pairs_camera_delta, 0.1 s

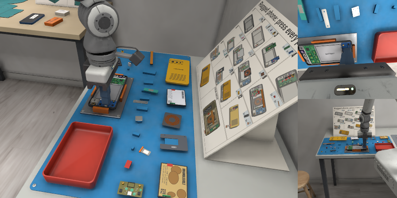R -118 1 570, -6 77 63, -13 62 -77, 0. Camera 407, 5 -77 -64

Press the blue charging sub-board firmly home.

position x=+0 y=+2 z=+2
